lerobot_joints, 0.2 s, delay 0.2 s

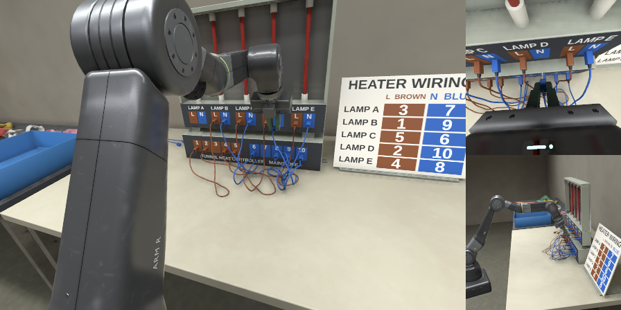R joints 15 43 48 -1 63 3, 730 -255 177, 42 -13 -90, -31 -95 0, 12. Torso joints 322. Base. Camera 45 -176 430, 89 8 -45, 5 -99 -9
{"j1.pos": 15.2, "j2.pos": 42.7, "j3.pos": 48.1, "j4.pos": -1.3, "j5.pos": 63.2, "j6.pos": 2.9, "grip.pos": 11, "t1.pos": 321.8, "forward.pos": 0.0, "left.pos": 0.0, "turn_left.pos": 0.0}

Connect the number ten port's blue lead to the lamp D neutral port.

{"j1.pos": 15.5, "j2.pos": 47.6, "j3.pos": 39.5, "j4.pos": -0.8, "j5.pos": 66.6, "j6.pos": 2.0, "grip.pos": 0, "t1.pos": 321.8, "forward.pos": -0.1, "left.pos": 0.0, "turn_left.pos": 0.0}
